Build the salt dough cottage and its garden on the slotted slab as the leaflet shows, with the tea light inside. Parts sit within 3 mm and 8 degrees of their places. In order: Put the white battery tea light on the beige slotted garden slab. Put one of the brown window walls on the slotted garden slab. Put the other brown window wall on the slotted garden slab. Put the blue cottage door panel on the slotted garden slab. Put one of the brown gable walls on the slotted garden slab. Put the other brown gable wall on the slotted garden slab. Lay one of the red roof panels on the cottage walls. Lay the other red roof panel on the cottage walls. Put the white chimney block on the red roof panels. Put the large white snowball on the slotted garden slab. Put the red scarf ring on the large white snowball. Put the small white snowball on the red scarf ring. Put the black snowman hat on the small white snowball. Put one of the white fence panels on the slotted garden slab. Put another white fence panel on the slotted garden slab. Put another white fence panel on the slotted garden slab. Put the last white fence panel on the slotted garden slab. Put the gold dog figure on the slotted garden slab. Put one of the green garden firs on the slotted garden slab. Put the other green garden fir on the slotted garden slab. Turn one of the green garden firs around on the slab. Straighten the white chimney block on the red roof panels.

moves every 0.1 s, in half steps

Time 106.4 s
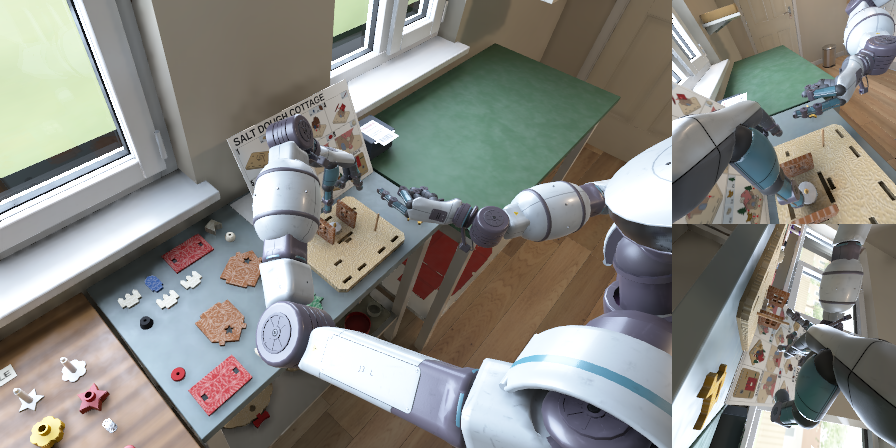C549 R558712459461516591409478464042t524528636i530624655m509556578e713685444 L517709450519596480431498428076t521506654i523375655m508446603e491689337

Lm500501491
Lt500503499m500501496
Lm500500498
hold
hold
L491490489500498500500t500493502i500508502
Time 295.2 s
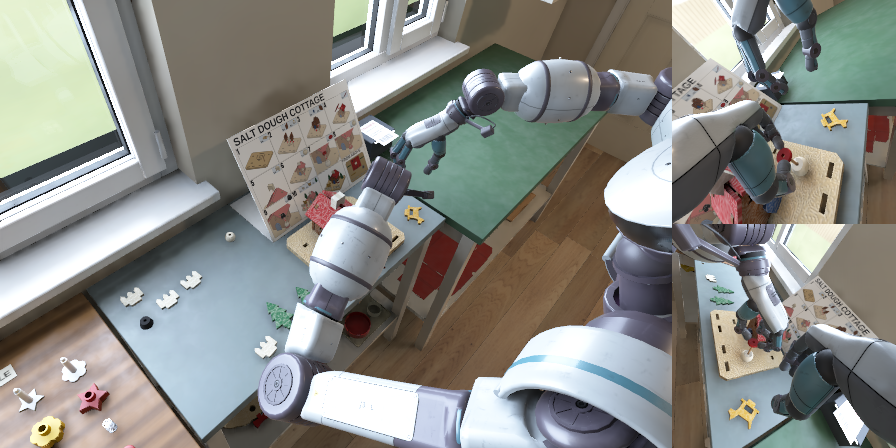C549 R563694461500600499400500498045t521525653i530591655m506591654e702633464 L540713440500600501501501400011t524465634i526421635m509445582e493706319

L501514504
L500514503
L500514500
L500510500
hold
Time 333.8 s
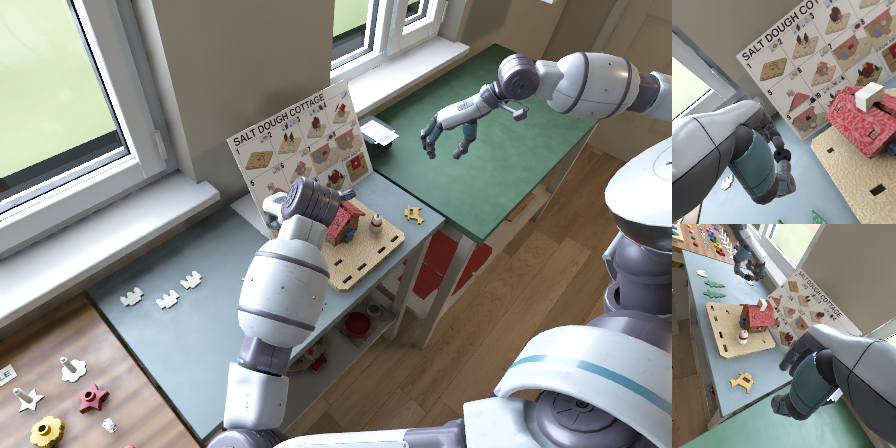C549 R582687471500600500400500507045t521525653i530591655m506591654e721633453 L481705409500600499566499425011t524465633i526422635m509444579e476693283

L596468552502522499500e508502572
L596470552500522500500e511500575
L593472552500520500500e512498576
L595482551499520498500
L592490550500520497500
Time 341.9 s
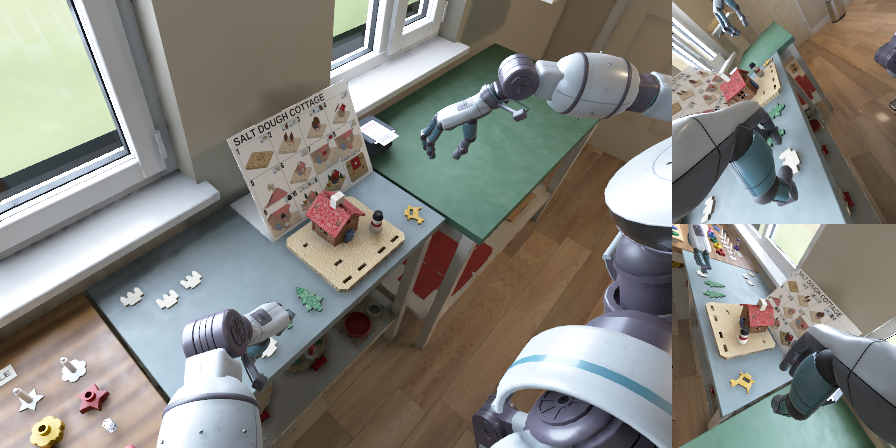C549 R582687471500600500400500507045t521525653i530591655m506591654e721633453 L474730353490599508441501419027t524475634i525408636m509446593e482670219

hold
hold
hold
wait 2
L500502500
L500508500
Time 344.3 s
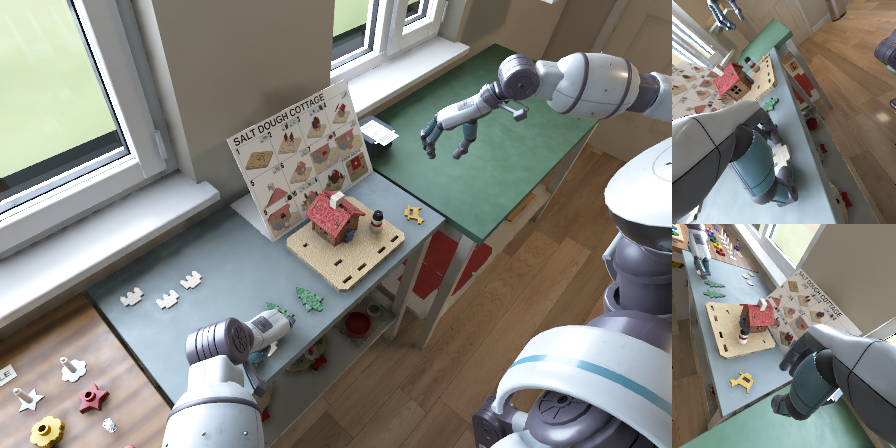C549 R582687471500600500400500507045t521525653i530591655m506591654e721633453 L475737353491599508441501419026t524474634i525410635m509446593e482672219

Lt500498501i500503499m500500497
Lt501495500i501505499m500501496
Lm500500496
Lt501494497i501506499m500500496
Lt501495497m500500496
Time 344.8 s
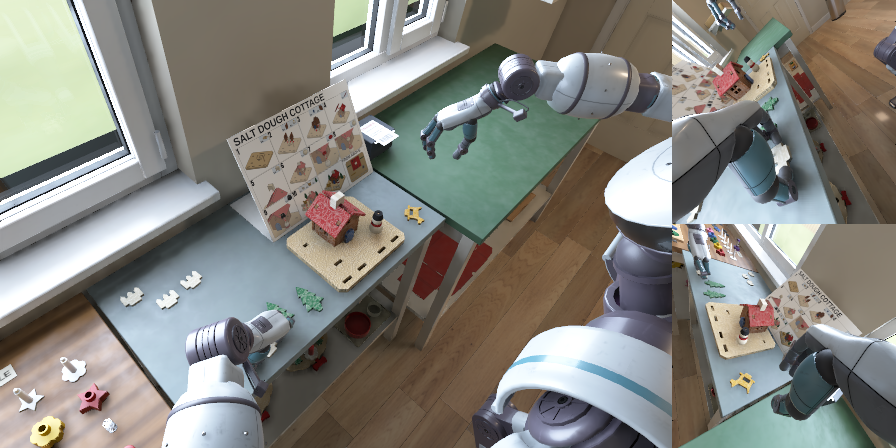C549 R582687471500600500400500507045t521525653i530591655m506591654e721633453 L474737352490599507441500419025t524474635i525411635m509446588e482672219

Lt500497498i500504500m500500496
R497500497t501503500i500498500m500499500 Lt500497499m500500497
R485498492497504500500t501506500i500494500m500495500 L500502500m500499498
R469498482493508498500t501509500i500491500m500492500 L500498500
R443496467489516496500t500510500i500494500m500490500e449490533 L500494500
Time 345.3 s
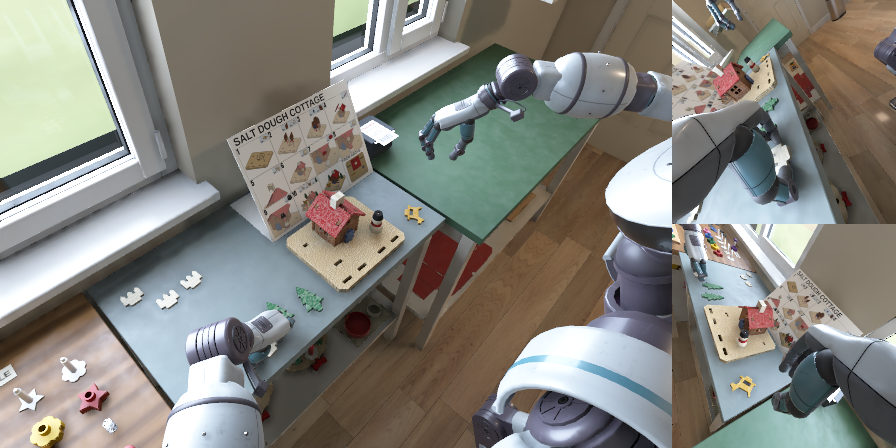C549 R580687469500600498400500509038t521529653i530587655m506588654e718633455 L475737352490599508441500419025t524474634i525411635m509446583e482672219

R422494454485522494500t500503500i500494500m500495500 L499490498
R410490445482524494500t500502500i500496500m500496500 L499486498
R410492443481524495500t500499500i500499500m501500500 L497484500t500495499i501505499
R410492443481524495500t500505499i500496499m500498499e406490540 L498478501
R411492444481524495500t500500501i500499500m500499500e402486536 L501476502t500494499i501506498m500500498
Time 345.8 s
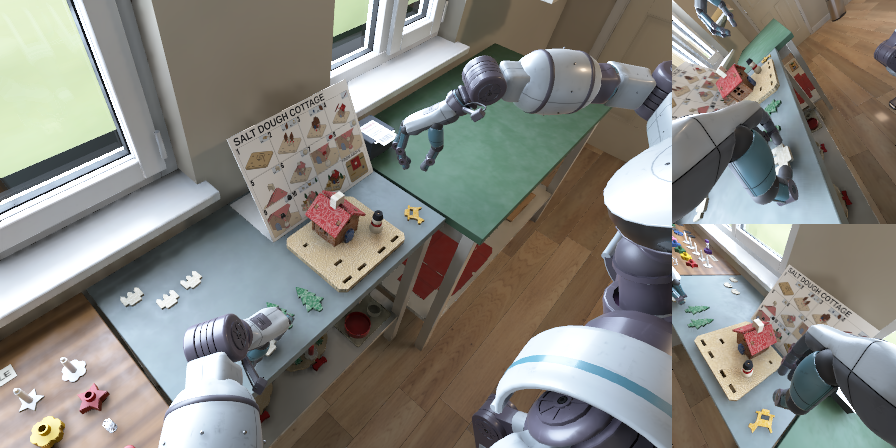C549 R558685455503598481405509529024t522535653i530580655m506580654e696630466 L474733352490599507441500419024t524473634i525412636m509445583e482670219

R410492445481526495500t500499500m499500500e401486531 L501480504503504503500t500495498m500499497
R410490445482526497500t501508498i500494498m500497499e401488526 L498486510505510509500t500497499i500504499
R410494443481524495500t500502500i500499500m500499500e402494523 L499492517509516516500m500500501
R410492445482524497500t500507499i500496499m500499500e399490517 L497486524512522521500
R411494444481526495500t500510497i500494498m500497499e398494513 L496484529514526522500
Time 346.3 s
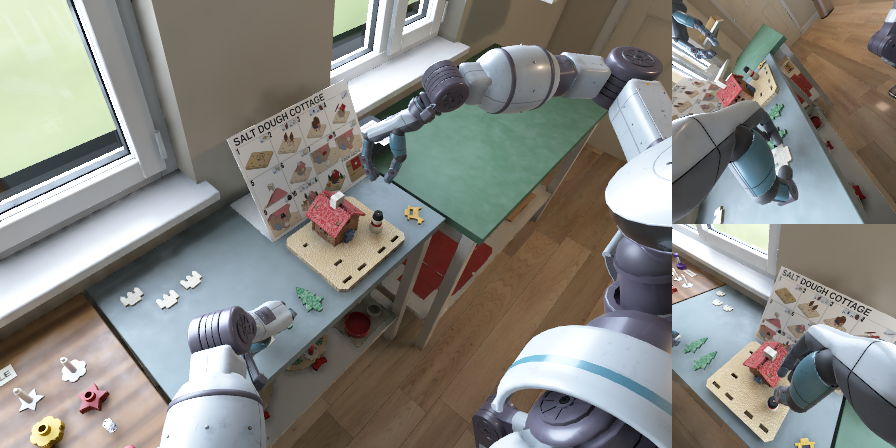C549 R537683441502594465413519546017t522540652i530576654m506578654e670627473 L474730355483598513435498424025t524473634i525412636m509445581e481670220

R411490444482526497500t499498501i500503501m500501501e403492509 L495480531515528524500
R411496444481526495500e399496504 L498486528515526524500t500496499i501505498
R411494444481524495500e401498500 L495484528515526524500m500500499
R411490444480524498500i500502500m500501500e401496494 L492482528515526527500t500495499i501506498m500500498
R414496444482524497500e407500492 L495486528513526525500m500499497
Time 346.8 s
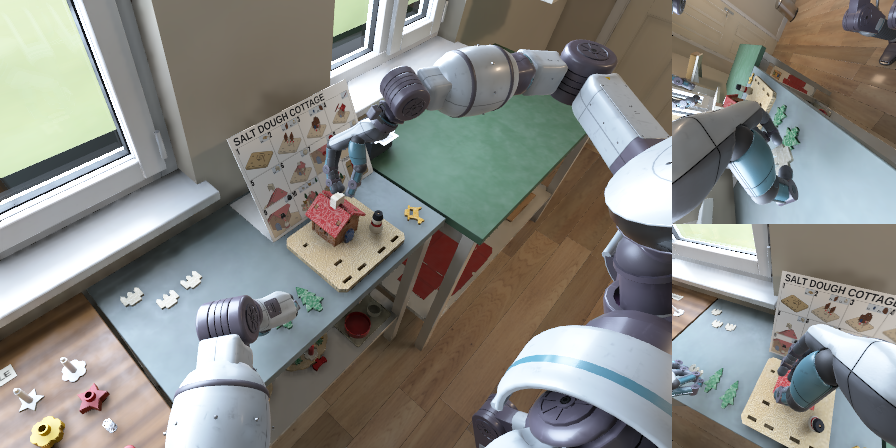C549 R511681424496585448428533561020t521538653i530579655m506579655e643626473 L471724364466588533418490443025t524473634i525412636m509445582e480673223

R414500444482526497500e406504488 L495484528515526524500t501494498i501507498
R415508446482524497500e408504484 L493484529515528524500i501506498
R418522446482524497500 L493486526515528524500i501507498m500500499
R421530449482524497500 L492484528513526525500t500494498i501506498
R425544451483522496500e421528478 L493486526513526525500i501507497
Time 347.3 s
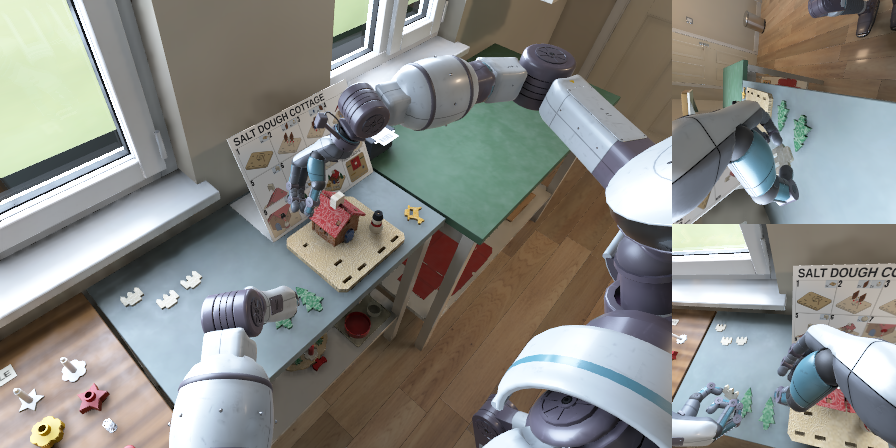C549 R489684410487576437443547568020t521538653i530579654m506579654e620629469 L469720372459574553410477462025t525473634i525412636m509444579e480674226

R426550452485522497500e424530475 L493486529515526524500i501506498
R429560453485520497500e428536474 L492486528515526524500t500495498
R434566453485520497500e431542471 L490486529515526524500t500494498
R446562454489516499500e444540474 L490484529515526524500t500495498
R460552455494510500500e454532476 L492484528515524524500i500505498
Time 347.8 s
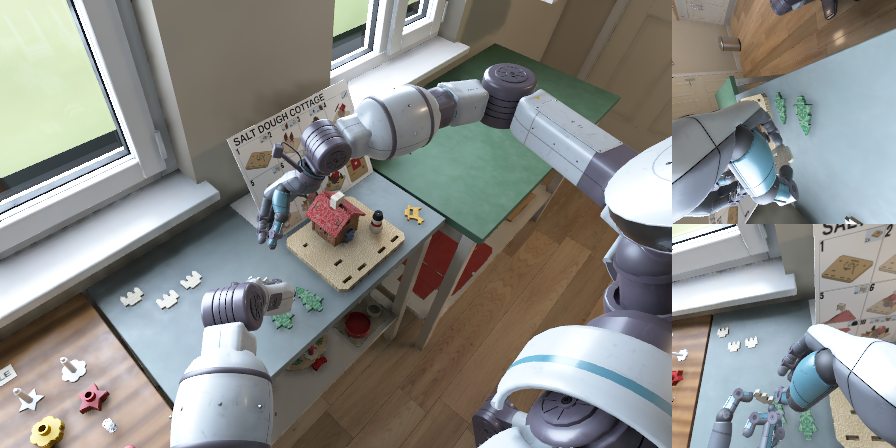C549 R472697398479568430456557569020t521538653i530579654m506579654e601638462 L467716380459559570410463478025t525473634i525412635m509444579e479677229

R478538464e472522485 L494490521511520519500t499497499i500504499m500500501
R489524478e485510492 L496492514506514513500m500501502
R498512491 L498496507504506507500m500501503
R500504497 Lt500497499m500501503
L500500500500500500500
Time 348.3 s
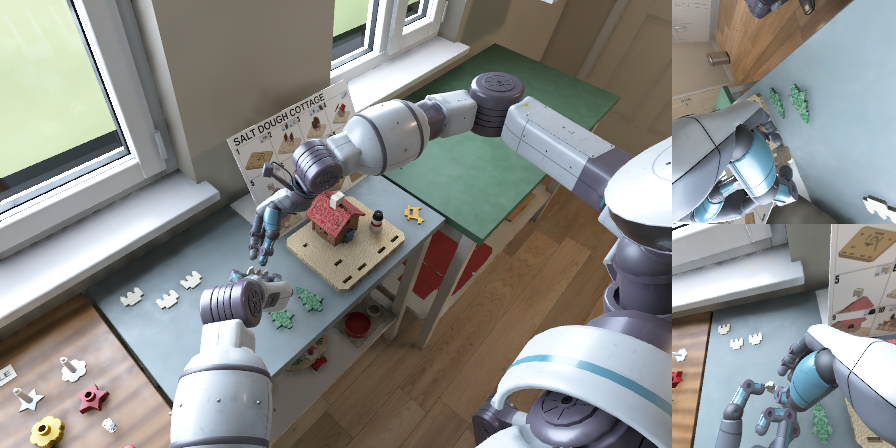C549 R468704392477567430458558570020t521538653i530579654m506579654e597641460 L466713385462548579413453486024t524473634i525412636m509445582e479678230

hold
hold
Li501504498m499503499
hold
hold
Lm500502499
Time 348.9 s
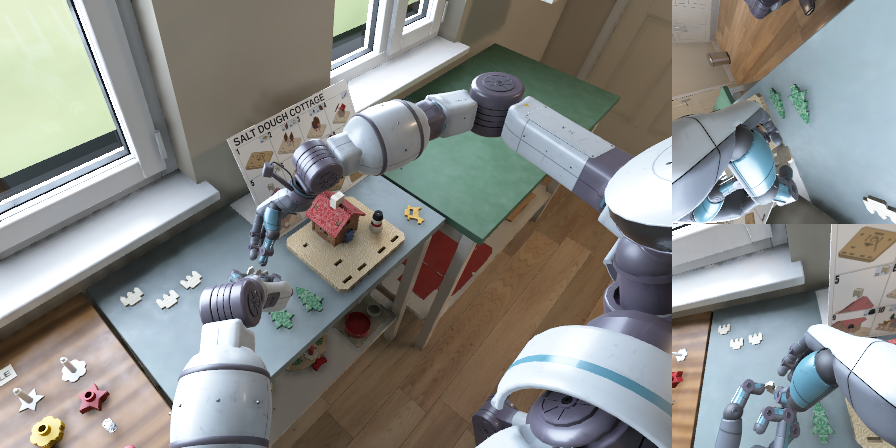C549 R468704391477567430458558570020t521538653i530579654m506579654e597641460 L466713385462548579413453487023t524473634i525411635m508448582e479678230

Lm500502498
hold
hold
hold
hold
R499504496504502502500
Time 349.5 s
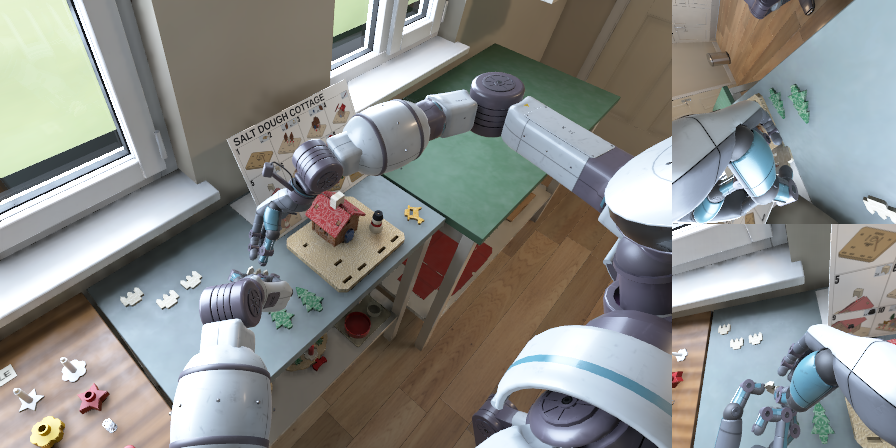C549 R468704392476568430458558570020t521538653i530579654m506579654e597641460 L466713385462548579413453487022t524473634i525411635m508450580e479678230

R499506490508504504500
R497512484510506505500
R495516481510506505500
R493522480
R493522482503500500500 L500500500
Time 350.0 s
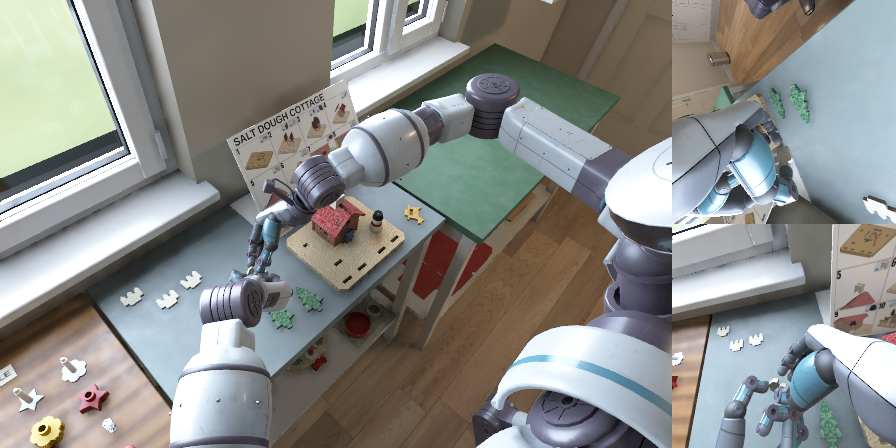C549 R466708387472571436459552575020t521538653i530579654m506579654e594641458 L466713384462548579413453487022t524473634i525411635m508450580e479678230

R494518487
R495510491
hold
hold
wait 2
R500500500t501509500i500494500m500493501
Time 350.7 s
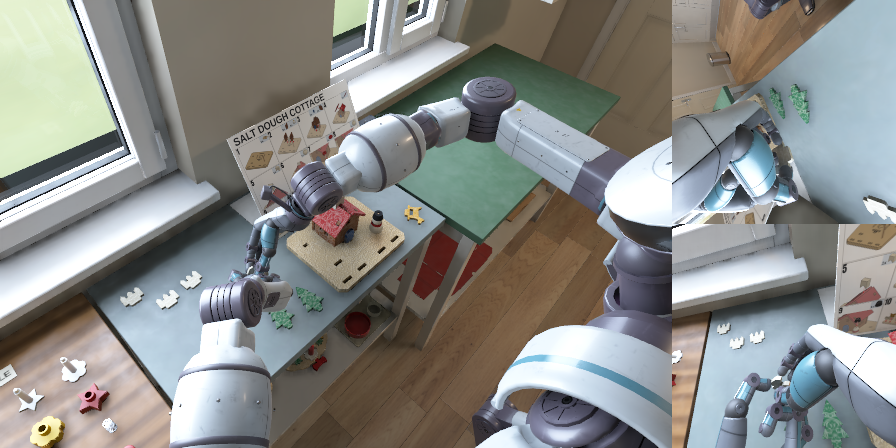C549 R466710386472571436459551575020t521538653i530579654m506579654e592643457 L466713385462548579413453487022t524473634i525411635m508450580e479678230

Rt504523493i501486495m501487494
Rt505524492m501487494
Rt505526489i500487495m501487493
Rt504526488i499487494m500488493
Rt503526488
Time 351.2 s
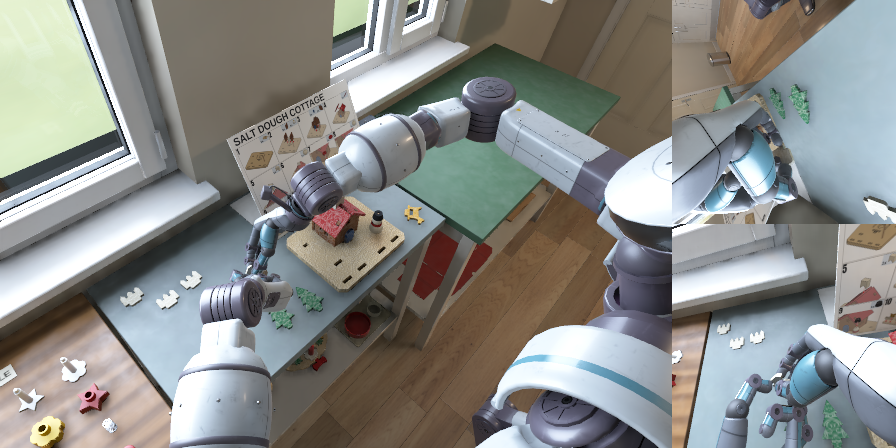C549 R465710386472571436459551575001t524549651i531572652m506570652e592643457 L466713384462549579413453487018t524471633i526414634m508450580e479678230

hold
Ri499489496
hold
Ri499488495
hold
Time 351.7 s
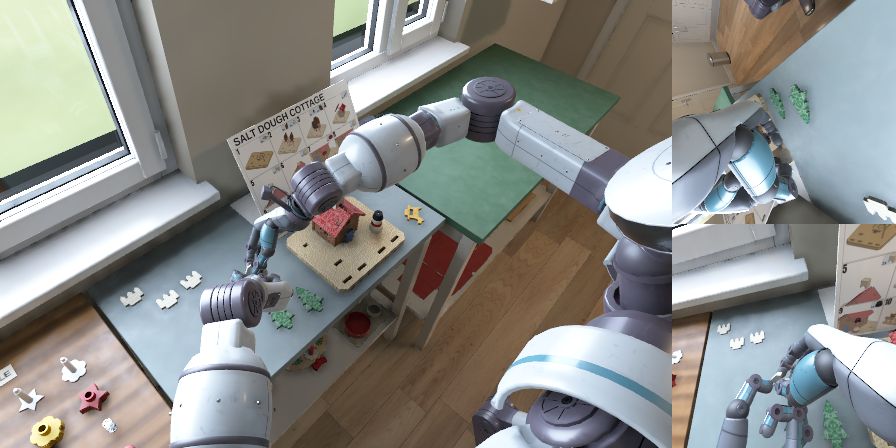C549 R465710386472571436459551575001t524550651i531573653m506569651e592643457 L466713384462549579413453487018t524471633i526414634m508450580e479678230

hold
Rt498503500i499500501m500504503 Lt500505500i499494501m501497511
R500500500t499512496i498494499m501501502 Lt499508504i497489505
Rt500521492i499488496m501498500 Lt499508505i497488507
Rm501494497 Lt499504504i499495504m500497505
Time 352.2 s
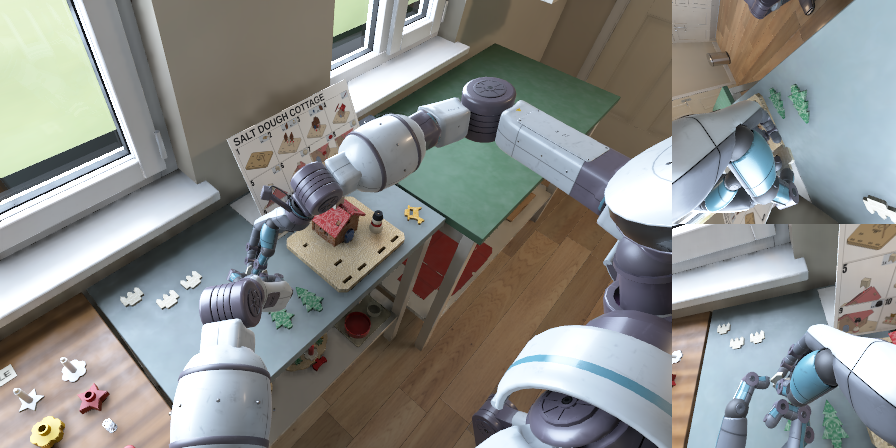C549 R465710386472571436459551575002t523551651i530574653m506573653e592643457 L466713384462548579413453487032t524478637i523403640m509447590e479678230

Rt502520492i500487495m500492496 Li500500501
Rm500491496 Li500502499
hold
L502500499i500501500
L505496490
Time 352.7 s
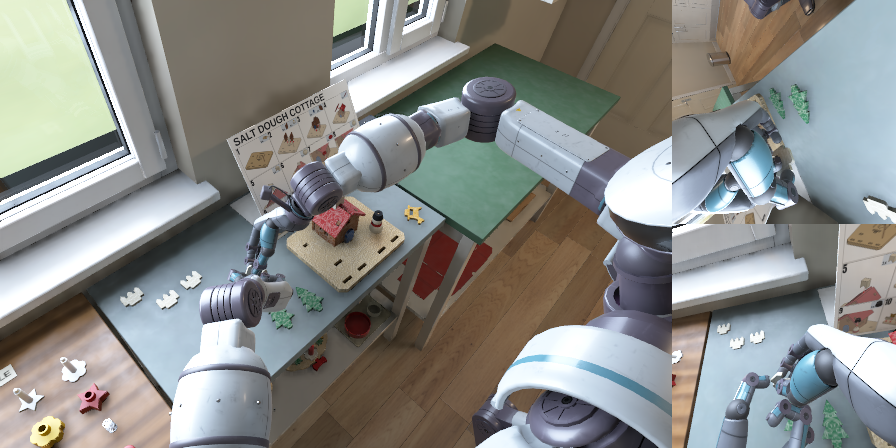C549 R465710386472571436459551575002t523551651i530574653m506572653e592643457 L466713384462549579413453487033t523478638i523404640m509445593e479678230

L509488482
L514480470
R500498500 L519478463
L519482466
L513486476
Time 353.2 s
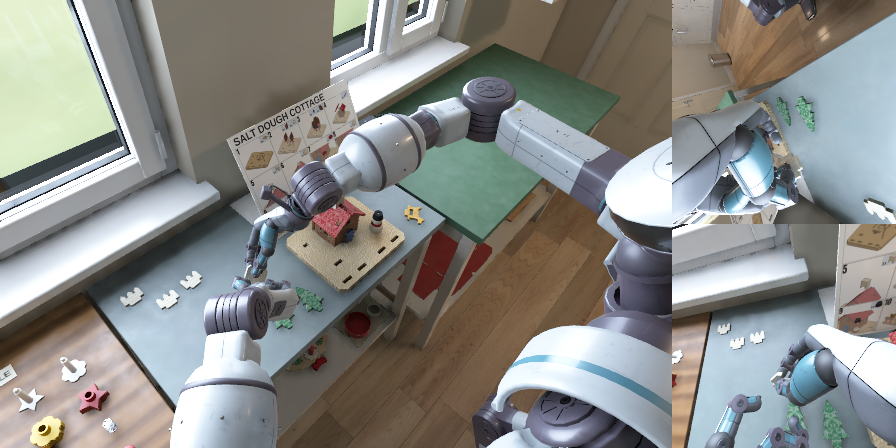C549 R465709386472571436459551575002t523551651i530574653m506572653e592643457 L470709377462548579413453486033t523478638i523405640m509445593e481672223

L505490488
hold
hold
hold
hold
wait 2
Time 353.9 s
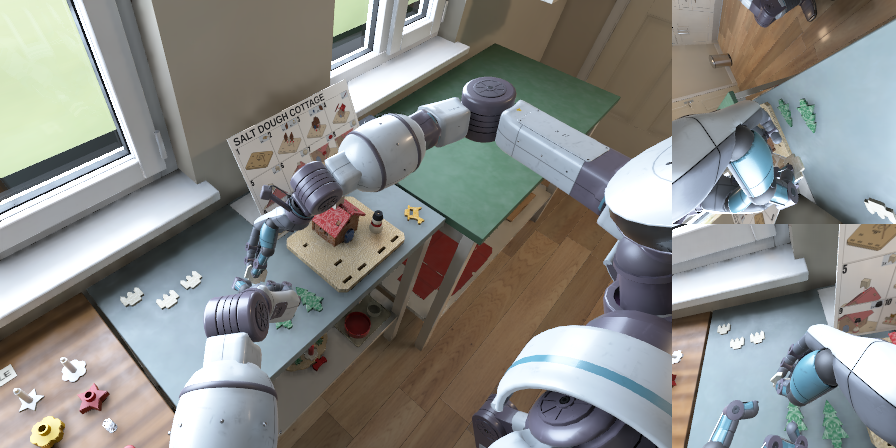C549 R465709386472571436459551575002t523551651i530574653m506572653e592643457 L471708376462548579413453486033t523478638i523405640m509445593e481670221

R510502502503498500500 L496500501497496497500
R525502505507494499500 L491498502496488493500
R547502510516486497500e523474515 L485492504493478488500
R564502511523480496500e528462518 L481490505490472485500
R574504513526478497500t503520492i499488496m500491496e536460522 L477488507487468485500
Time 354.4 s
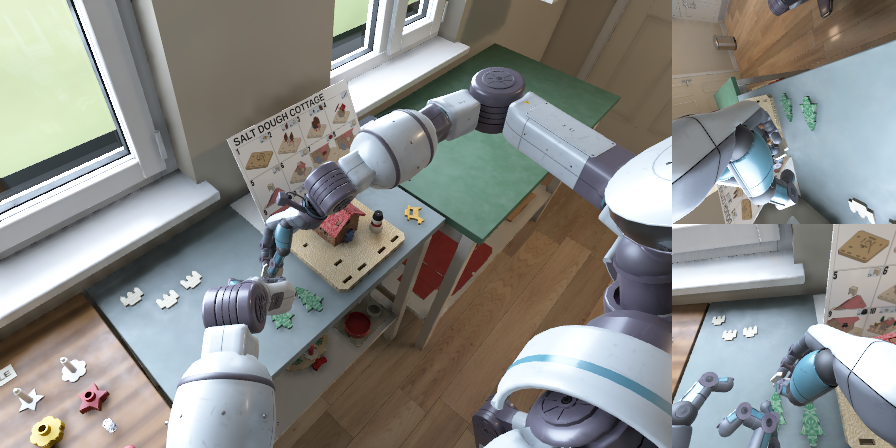C549 R474710388478578442453544576002t523551651i530574653m506572653e596638460 L467707376456555571412459477033t523478638i523405640m509445593e480671223

R576506512527476495500 L474492506487466485500
R577504514527476495500 L474490506489466483500
R577504511527476495500 L474492506489466483500
R578506512527476495500e537466516 L474492506490464485500
R577504511527476495500e530462511 L474492506490464485500
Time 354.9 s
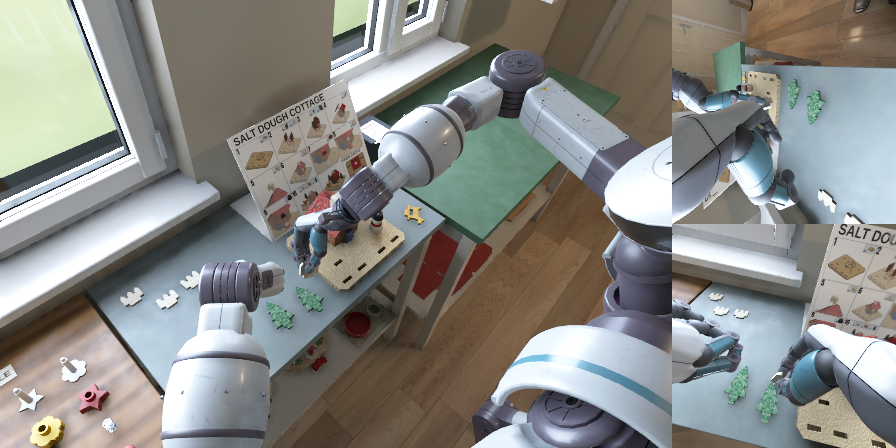C549 R495712392491591459438527574001t524551652i529574653m505571652e606630464 L460705377446569549417468454033t523478638i523405640m509445593e477673231

R577504511527476495500e534466513 L475494505491464484500
R577506511527476495500e532472510 L474496506493464485500
R573510512527478495500e528476508 L472498508491464486500
R566516510525480495500e525484508 L474498506491464486500
R549528506517484496500e515498506 L474500506494464487500
